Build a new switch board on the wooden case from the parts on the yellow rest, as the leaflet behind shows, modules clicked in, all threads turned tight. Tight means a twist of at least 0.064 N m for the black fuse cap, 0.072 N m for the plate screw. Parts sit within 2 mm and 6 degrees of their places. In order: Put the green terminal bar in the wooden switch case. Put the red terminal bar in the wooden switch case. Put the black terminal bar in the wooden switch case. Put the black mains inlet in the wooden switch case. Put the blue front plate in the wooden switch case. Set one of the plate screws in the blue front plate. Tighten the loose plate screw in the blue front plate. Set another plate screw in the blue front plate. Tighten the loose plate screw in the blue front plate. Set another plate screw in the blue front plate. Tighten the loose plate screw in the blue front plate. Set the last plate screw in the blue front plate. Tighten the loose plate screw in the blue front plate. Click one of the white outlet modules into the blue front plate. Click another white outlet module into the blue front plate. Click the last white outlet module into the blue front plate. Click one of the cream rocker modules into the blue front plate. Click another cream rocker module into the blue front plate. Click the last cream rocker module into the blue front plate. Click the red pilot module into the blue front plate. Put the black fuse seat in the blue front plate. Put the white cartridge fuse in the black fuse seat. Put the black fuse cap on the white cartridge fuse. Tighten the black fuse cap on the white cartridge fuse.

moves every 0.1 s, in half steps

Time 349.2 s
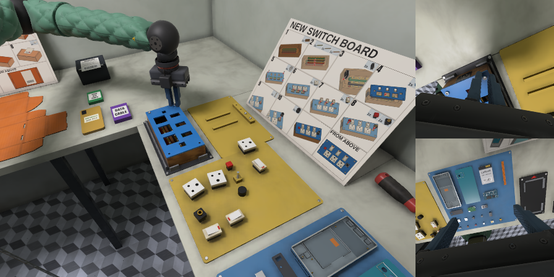C542 R563566259500600500542500409110e528527139 L467610415500600500599500487013e347543452

L499498497500384500500
L499498497501386498500
L499498497501386498500e508504501
L498496499500384500500
L499496497500384500500
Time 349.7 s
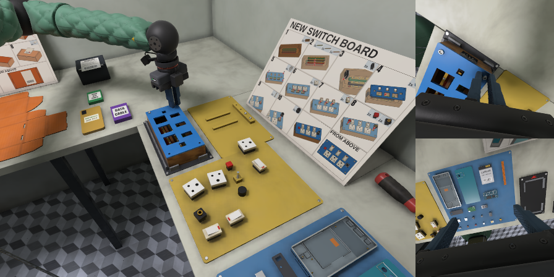C542 R563566259500600500542500409110e528527139 L467610415500600500562500579013e347544452

L499498497500382500500
L499498497500384500500e510504501
L498496499500386500500
L498496499500386500500
L499498497500410500500
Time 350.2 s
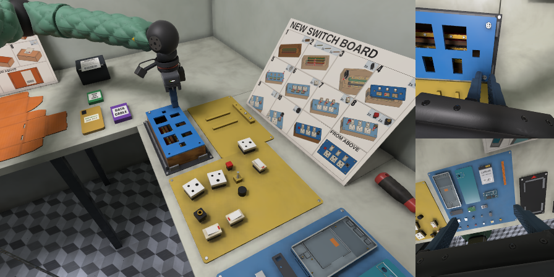C542 R563566259500600500542500409110e528528139 L467610415500600500463500593013e346545452

L499498497500452500500
L499496497500486500486
hold
hold
hold
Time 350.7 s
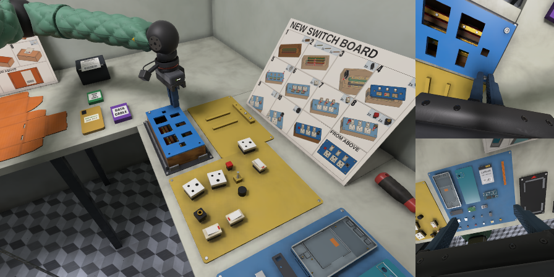C542 R563566259500600500542500409110e528528139 L467610415500600500444500583008e346545452

L498498499502526501500
L498498499502570501500e512498502
L498498499500604500500
L499498497500616500500
L498496499500620500500
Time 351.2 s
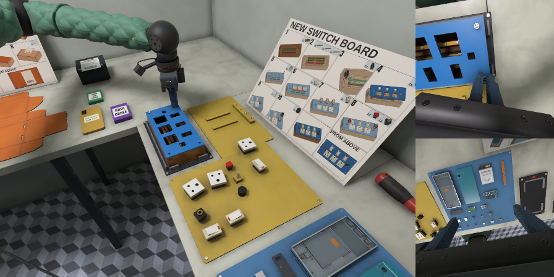C542 R563566259500600500542500409110e528528139 L467610415500600500503500600008e347545452

L500496500500620500500
L501496498500616500500e512498502
L499496497500618500500
L499496497500620500500
L499498497500616500500
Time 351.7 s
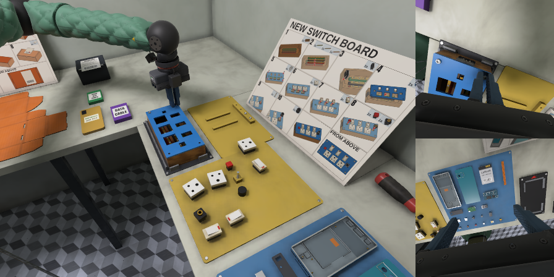C542 R563566259500600500542500409110e528528139 L467610415500600500589500546008e347544452

L499498497500618500500e512496502
L498498499500616500500
L498496499500618500500
L499496497500618500500
L499496497500618500500
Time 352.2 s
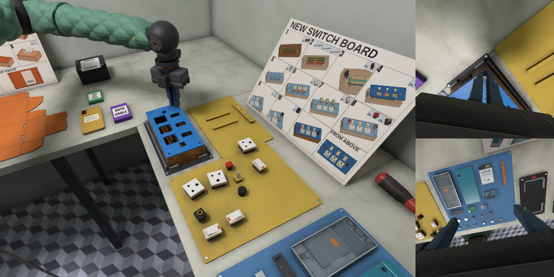C542 R563566259500600500542500409110e528528139 L467610415500600500589500455008e347543452

L499496497500616500500
L498496499500616500500e515498501
L498496499502620501500
L499496497503592499500
L499498497500548500500
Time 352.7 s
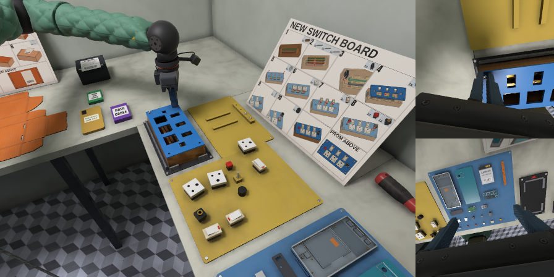C542 R563566259500600500542500409110e528527139 L467610415500600500507500400008e347543453

hold
hold
hold
hold
L499498497500500500510
L499498497500500500508
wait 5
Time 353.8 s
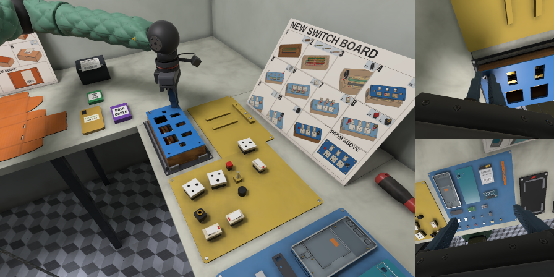C542 R563566259500600500542500409110e528527139 L467610415500600500495500400015e347543453

hold
L500494500
L506478500501498498500
L518462498501494498500
L553464493500484500500
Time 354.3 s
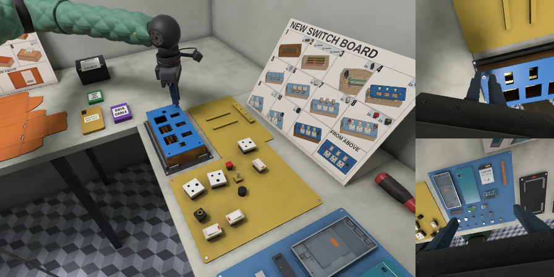C542 R563566259500600500542500409110e528527139 L470606415500600500498500400016e348543453

L590476491500474500500e604510504
L620488491500466500500e633516500
L629492489502462501500e637516494
L631494488502462501500
L627496489501464498500
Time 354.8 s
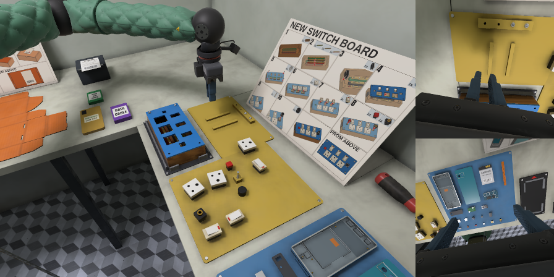C542 R564567259500600500542500409110e529528139 L498604413499600500526500403016e378545452

L622502489501464498500
L613512491501466498500
L594532492501472498500
L565550497501480498500
L532556500
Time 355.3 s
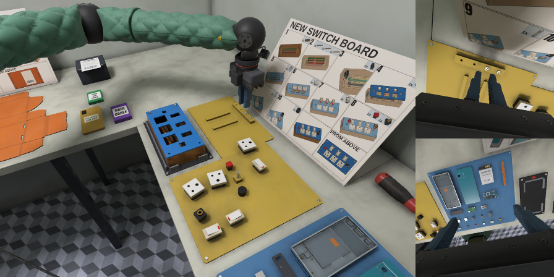C542 R564567259500600500542500409110e528527138 L526612411499600500551500414016e402551446

L508548501501496498500
L497526501
hold
L498500499
hold
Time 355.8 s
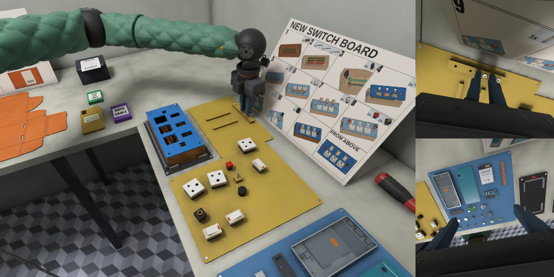C542 R563566259500600500542500409110e528527138 L526617411500600500552500414016e404554445

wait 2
L497496501
hold
L497498501
L497498501
hold
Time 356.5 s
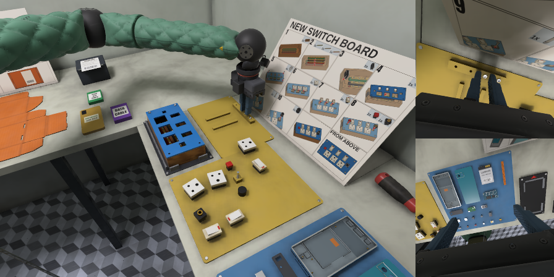C542 R563567259500600500542500409110e528527138 L526618411500600500552500414016e404554445

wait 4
L498500499
L499504497500502500500
L499506497
L498506499
Le512500496
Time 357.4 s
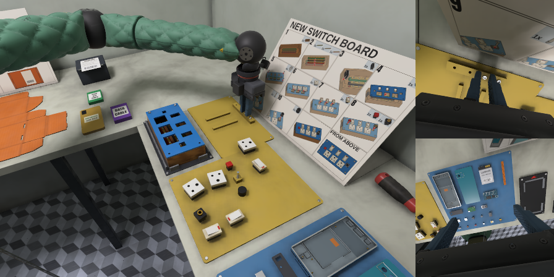C542 R563567259500600500542500409110e528527138 L526619411500600500551500414016e404555445

L496498499500500500484
hold
L498498499
hold
L498494499
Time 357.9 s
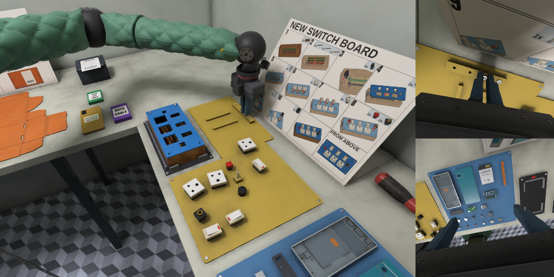C542 R563567259500600500542500409110e528527138 L526619411500600500551500414007e404554445

L496476499500498500500
L494454498500494500500
L485434488500472500500
L474428476500446500500
L464442469500424500500
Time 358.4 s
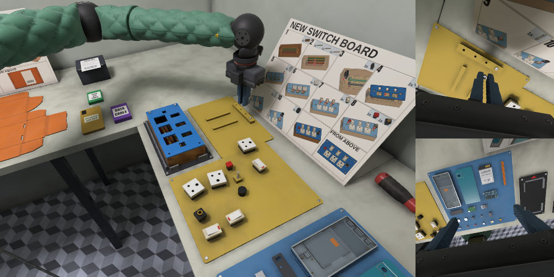C542 R563566259500600500542500409110e528527138 L523606408500600500572500430007e402550446

L460462463500412500500
L455478459500402500500
L454486461500400500500e489504502
L456494462498404499500e489506502
L455496459498402499500e489506502
